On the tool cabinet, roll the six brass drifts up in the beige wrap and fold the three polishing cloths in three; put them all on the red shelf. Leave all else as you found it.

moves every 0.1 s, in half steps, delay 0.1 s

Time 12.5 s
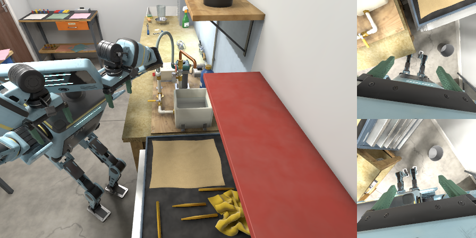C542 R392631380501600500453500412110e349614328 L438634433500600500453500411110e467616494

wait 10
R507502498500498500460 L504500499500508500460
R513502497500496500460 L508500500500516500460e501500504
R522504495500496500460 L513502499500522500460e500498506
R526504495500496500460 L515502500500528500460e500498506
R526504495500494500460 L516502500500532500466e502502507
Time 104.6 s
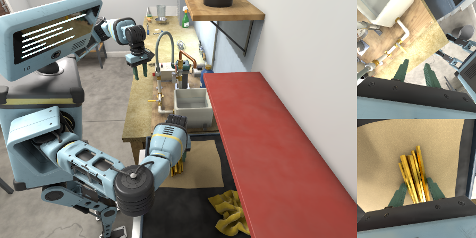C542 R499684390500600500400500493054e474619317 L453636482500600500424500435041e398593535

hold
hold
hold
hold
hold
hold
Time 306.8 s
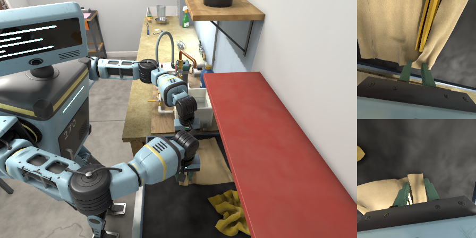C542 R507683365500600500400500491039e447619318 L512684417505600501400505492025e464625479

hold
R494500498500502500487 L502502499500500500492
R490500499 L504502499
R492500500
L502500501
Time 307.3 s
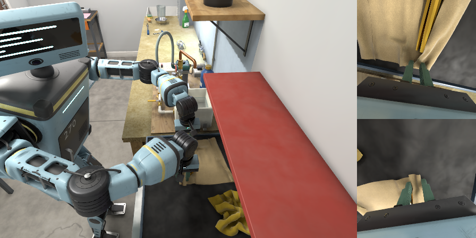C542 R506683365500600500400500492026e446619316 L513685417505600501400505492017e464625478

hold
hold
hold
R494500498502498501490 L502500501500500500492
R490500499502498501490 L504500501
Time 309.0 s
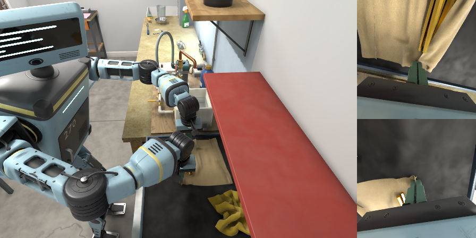C542 R503683365500600500400500491002e445619314 L514684417505600501400505492002e464625478

R500496500 L490480499
L486478498499500502500
R498496501 L482478499499500504500
R498496501 L476482498
R498496499 L471486499499500504500
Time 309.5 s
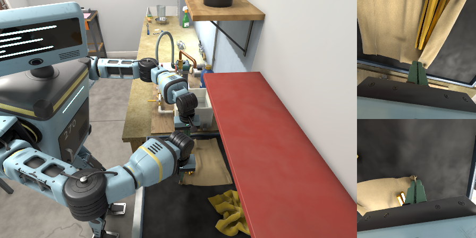C542 R503682365500600500400500491002e445618314 L510679417503600500400503491002e464623480

R498496499 L471488499499500504500
R498496499 L471492499501500504500
R498496499 L470496496
L468500496499500502500
R498496499 L469504498e498498514
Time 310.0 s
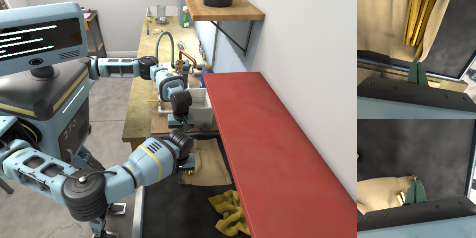C542 R502681365500600500400500491002e445618313 L502677416500600500400500491002e464623484

R498496499 L473508499e499498512
L478506498
R498500499 L484506500
L490504499
R500498500
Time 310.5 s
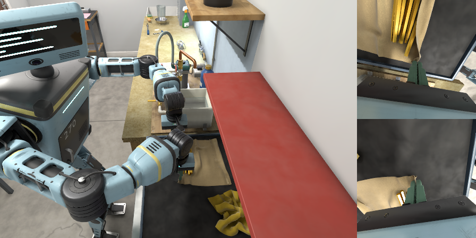C542 R502681365500600500400500491002e445618313 L496678416500600500400500491002e464623486

hold
hold
R494502498498500501500 L492502500
R486504498 L486504498
R480504499 L482506499
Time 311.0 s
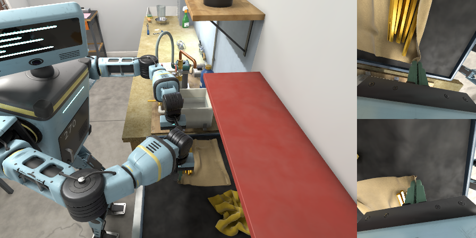C542 R500681365500600499400500491002e444618313 L494679416500600500400500491002e463623486

R476502496 L476504498
R474500497 L473504499
R474500497 L471502499
R474500497 L471500499
R471498499 L472498497
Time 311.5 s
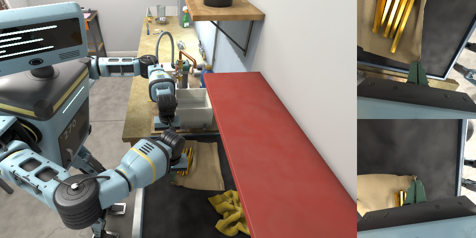C542 R494681364500600499400500491002e442617308 L487680415500600500400500491002e463624489

R471498499 L472498497
R472498497 L471500499501502502500
R474500497 L471500499
R473500499e491492487 L471498499
R473498499 L471498499
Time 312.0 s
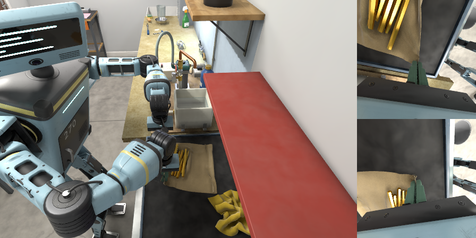C542 R486681364500600499400500492002e439616304 L480680415499600500400499491002e463624490

R472498497 L471500499e499492504
R472500497 L471500499
R474498497 L472498497
R478498498 L474498497
R480498499 L478498498
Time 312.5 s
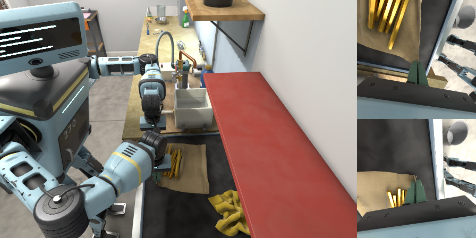C542 R479681363500600499400500492002e436616300 L472679414499600500400499492002e463623490

R484500500 L485500500
R490500499 L490500499
L494500500
R498500499
hold
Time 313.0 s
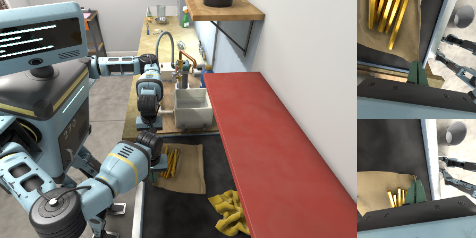C542 R477681363499600499400499492002e436616299 L470679414499600500400499492002e463623491

hold
hold
R502498501502498499520 L502500501499500498514
R503496503 L504500499
hold
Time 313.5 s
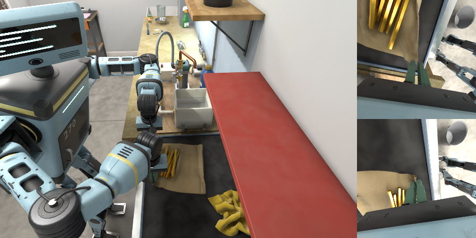C542 R477681363500600500400500491018e435616299 L470679414500600500400500491016e463623491

hold
L500502500500498500500
hold
L500500500
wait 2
R502484499 L502486501
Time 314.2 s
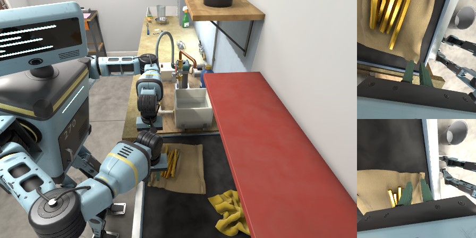C542 R477680363500600500400500491022e435615299 L470680414500600500400500491016e463623491

R507468498500502500500 L505474503500502500500
R517460498500504500500 L513464506
R531464502499506502500 L523464508
R548474507498510499500 L537474510
R560488510498512499500 L546486512
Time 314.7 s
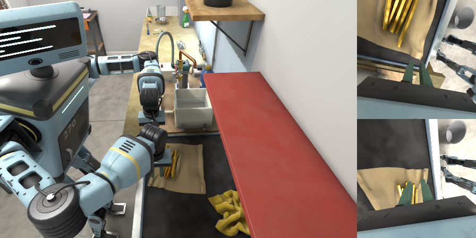C542 R484672364500600500400500496022e437612302 L475671416500600500400500492016e462620492

R557498511500512500500 L547494510
R547500508500512500500 L542496507
R536500505500508500500 L532498504
R524500504500506500500 L522500504
R512500501
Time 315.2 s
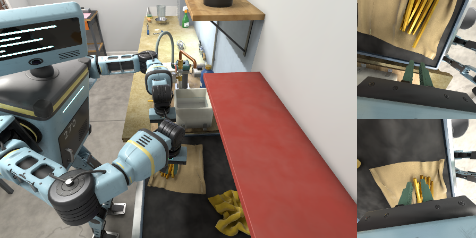C542 R496671366499600500400499505022e442613310 L485670418500600500400500492016e463619492

R504500501 L502500501
hold
hold
R500500500501500498503 L502500501500500500485
R499502502 L502504501502502501500
R499506502500502500495 L502510499502506501500
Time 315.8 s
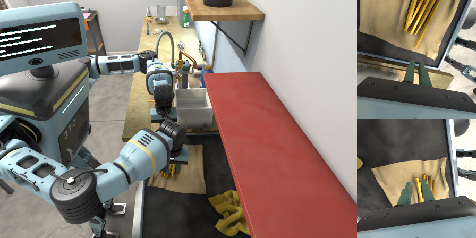C542 R496671366500600500400500505025e442613310 L486671418500600500400500492000e463620491

R501508504e503496505 L503512497500506500500
R501508504500502500500 L502510499500506500500e501500498
R499504504 L502510499500506500500e501498498
R499506504500502500500 L504510499500506500500
R499508504 L502512499500506500500
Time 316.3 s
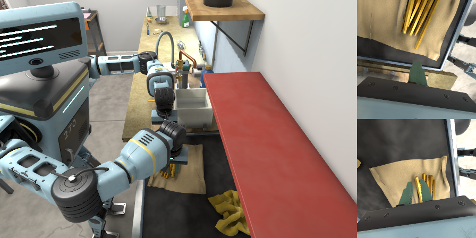C542 R496673367500600500400500507020e443613311 L487674417500600501400500498000e463620490

R501506504500502500500 L505510497500506500500
R499506504 L504510499500508500500
R499508502500502500500 L502512499500506500500
R499508502 L502512499500506500500
R499508504500502500500 L502512499500506500500
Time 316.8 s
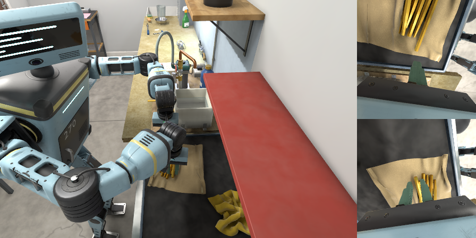C542 R496675368500600500400500509020e443614311 L488677417500600501400500504000e463622490

R499508504 L502510499500506500500
R499508502 L502510499500504500500
R499508502501502498500 L502512499500504500500
R499508504 L501512498500504500500
R499508502 L501512498
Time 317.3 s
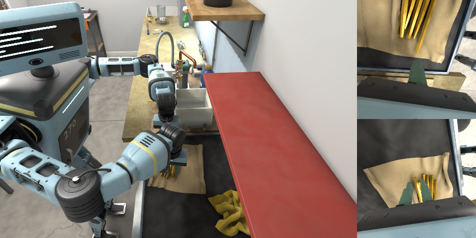C542 R496677369501600500401501510020e444615311 L488680417500600501400500509000e463624489

R500508500 L500512500500502500500
R500508500 L500512500
R500508500 L500510500
R500508500 L501510498500502500500
R500508500 L501512498
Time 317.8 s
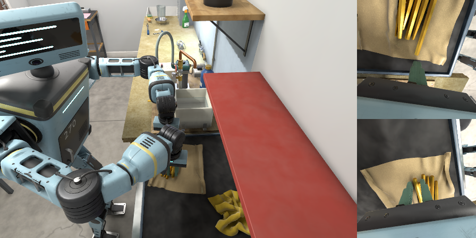C542 R496679369501600500401501510020e444616312 L488683416500600501401500510000e463625489

R500506500 L500510500
hold
hold
hold
R502502501500500500479 L500500494
R504504501 L499500489
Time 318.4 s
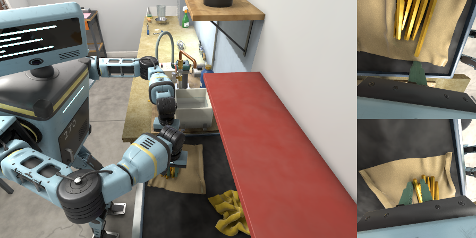C542 R496680369501600500401501510020e444616312 L488684416500600501401500510000e463626488

L499500487
L499500487
L498500485
L498498485
L499500487
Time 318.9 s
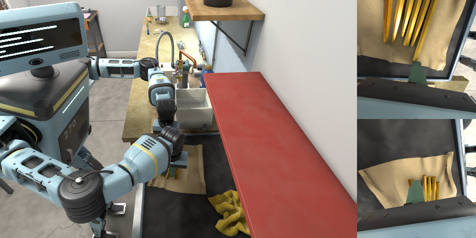C542 R496681369501600500401501510000e444616312 L488684413500600501401500511000e463626485

L499500487
L497500487
L497500487
L499500487
L499500487
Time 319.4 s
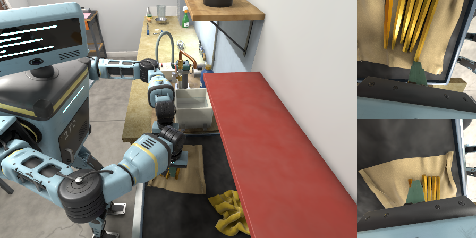C542 R496681369501600500401501510000e444616312 L487684409500600501401500511000e464626482

hold
hold
hold
R500496500 L499490502498500499526
R502490501 L497480505e499482510
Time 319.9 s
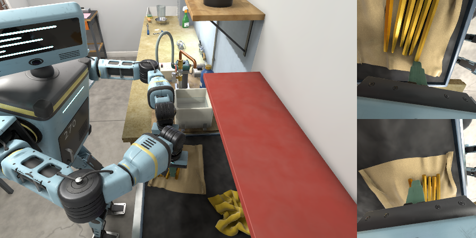C542 R496680369501600500401501510000e444616312 L487683408500600500401500511000e464626481

R504484501499500502500 L489474510500498500500
R506484502 L478474513500496500500
R512490501 L467478514500494500500
R518494501 L463480515500492500500
R516502502 L463484513500492500500
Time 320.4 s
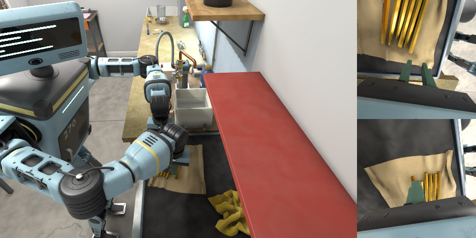C542 R499677369500600500401500510000e445615314 L481677411500600500400500506026e463622486

R510510501 L470488511500494500500
R504510499 L478490506500496500500
R502508499 L484494506499496502500
R500504500 L491496504
hold
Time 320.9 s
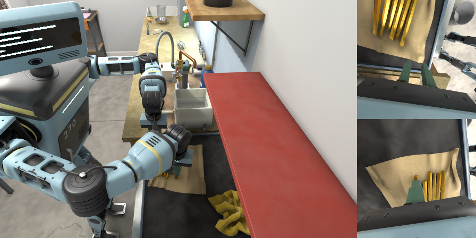C542 R500679369500600500401500510000e445616315 L475675413500600499400500502026e463621490

hold
hold
R500500500500500500519
hold
hold
hold
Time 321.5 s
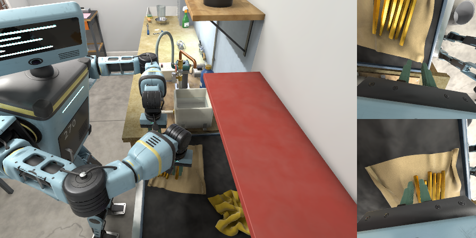C542 R500679369500600500401500510019e445616315 L475674413500600499400500502026e463621490

R500502500
R500504500498502499500
R500508500
R500510500
R500512500
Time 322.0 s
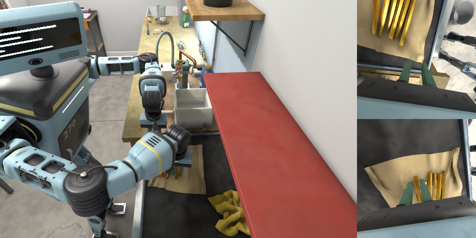C542 R500681369500600499401500511019e446617316 L475675413500600499400500502026e463621490

R500512500
R500512500
R500508500
R500500500
hold
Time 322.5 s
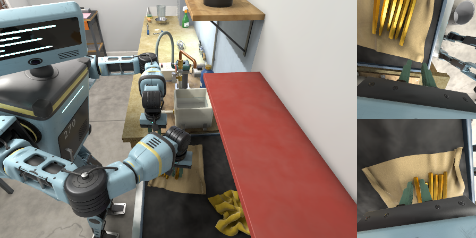C542 R500682369500600499401500511019e446618316 L475675413500600499400500502026e463621490

hold
hold
hold
hold
hold
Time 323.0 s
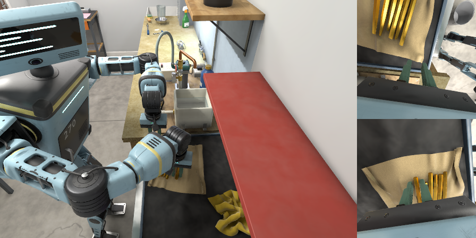C542 R500682370500600499401500511019e446617316 L475674413500600499400500502026e463621490

R502500499502500501500
R503500497
R503502497
R502504499
R502506501500498500500
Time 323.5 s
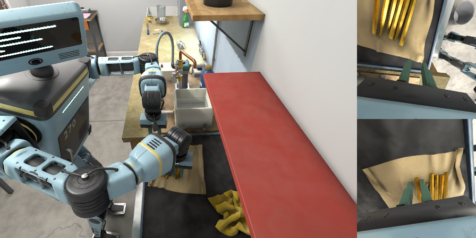C542 R501682369500600500401500511019e446618316 L475674413500600499400500502026e463621490

R500506500
R500506500
hold
R500504500
hold
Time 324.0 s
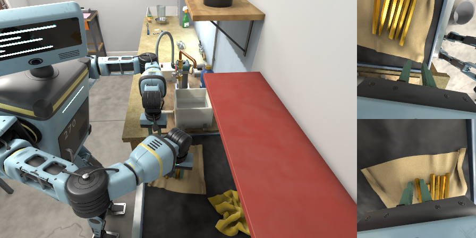C542 R501683369500600500401500510019e446619316 L475674413500600499400500502026e463621490

hold
hold
R500500500500500500481
hold
hold
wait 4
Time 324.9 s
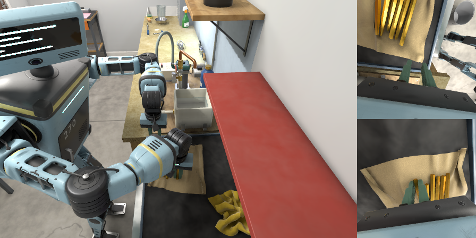C542 R501684369500600500401500510010e446619316 L475675413500600499400500502026e463621490

hold
hold
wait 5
R498492499
R498484499
R496476501501502498500
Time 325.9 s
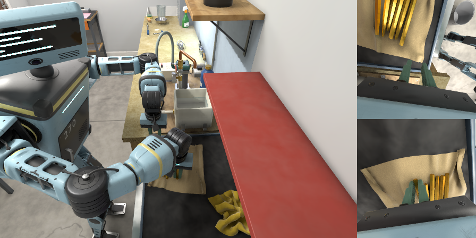C542 R501682369500600500401500510010e446618315 L475675413500600499400500502026e463621490

R487476501500504500500
R479484501500506500500
R471492501500506500500
R467498500500508500500
R467498500502508501500
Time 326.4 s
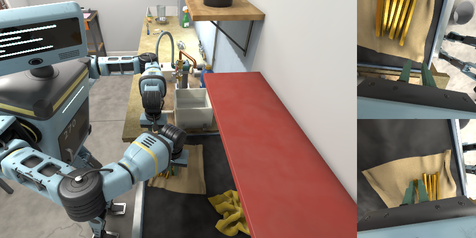C542 R495679369501600500401501516010e443615311 L475675413500600499400500502026e463621490

R471500501502508501500
R477500500500506500500
R485504502
R491508502
hold
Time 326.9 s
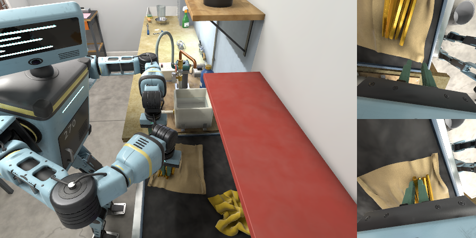C542 R489680369501600500402501520010e442616308 L475675413500600499400500502026e463621490

hold
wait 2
R502502501
hold
R502502499
hold
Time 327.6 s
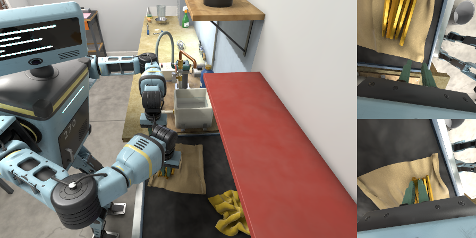C542 R489680369500600500402500520010e442616308 L475675413500600499400500502026e463621490

R500502500
R500502500
R502502501
R502502501
R502502501
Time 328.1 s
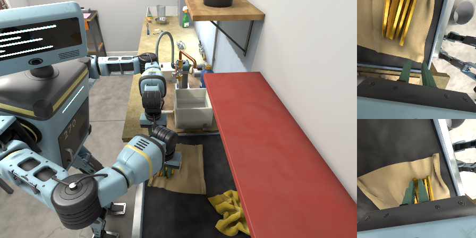C542 R490681369500600500402500520010e442616309 L475675413500600499400500502026e463621490

hold
R500502500
R500502500
hold
R500498500
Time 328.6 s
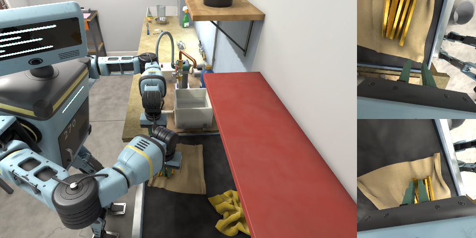C542 R490681369500600500402500520010e442617309 L475675413500600499400500502026e463621490

hold
hold
hold
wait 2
R500500500500502500514
R500500500500502500509
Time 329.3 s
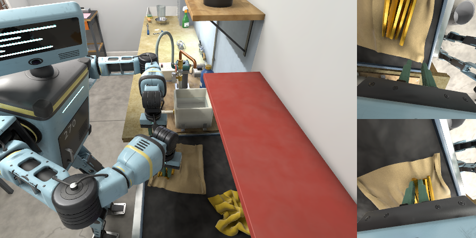C542 R490681369501600500402501520014e442617309 L475675413500600499400500502026e463621490

hold
hold
hold
hold
hold
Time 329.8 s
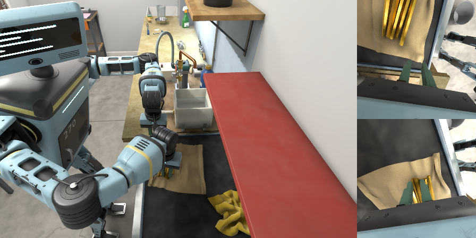C542 R490681369501600500402501521019e442617309 L475675413500600499400500502026e463621490

hold
hold
R499488496 L498502499
R496478493500498500500 L496504499500498500500
R484478490500494500500 L496508501500496500500
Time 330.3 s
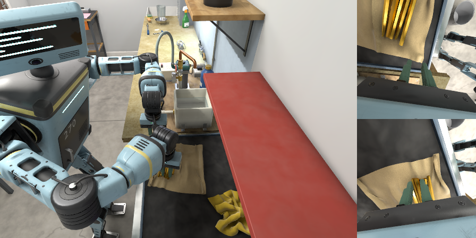C542 R490679368501600500402501520019e441615308 L475675413500600499400500501026e463622490

R472486488499488502500 L494510500500496500500
R464490486500484500500 L494510500500496500500
R460492485500482500500 L494508498
R462496488500482500500 L494508498500496500500
R467498491499486502500 L494508498
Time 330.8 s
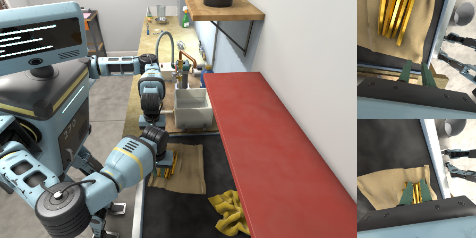C542 R480676365501600500400501506019e437614301 L473677413500600500400500498026e463623490

R475498493501490502500 L496506501
R483498495502492501500 L498504501500498500500
R490498497
R496500499
hold
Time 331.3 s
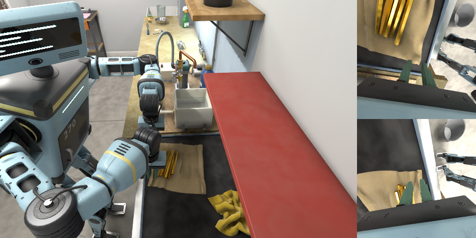C542 R476676364500600501400500500019e435614298 L472678413500600500400500496026e463624490

hold
R498502499499498502496 L501502498502500501503
R496506501498496501500 L499504498
R494508500498496499500 L497506497500498500500
R494508500500496500500 L497508497500498500495
R494510500500496500500 L497508497
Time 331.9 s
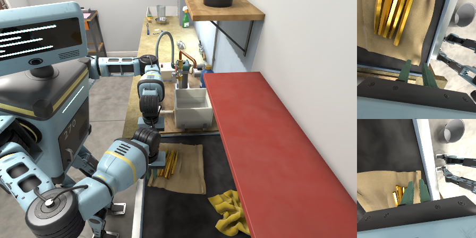C542 R475677364500600500400500497015e435615298 L472680413500600500400500495028e463624489

R496512501500496500500 L499508498
R496510501 L498508499
R498510501500498500500 L500508500
R498510499 L500508500
R500512500 L500508500
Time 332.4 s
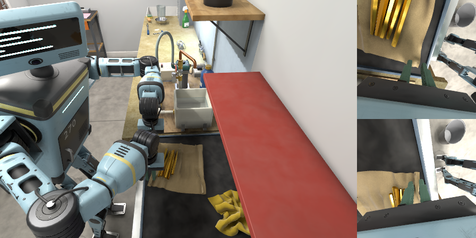C542 R474680364500600500400500494015e435616298 L472682412500600500400500495024e463626489

R500512500 L500508500
R500510500 L500508500
R500510500 L500508500
R500508500 L500506500
hold
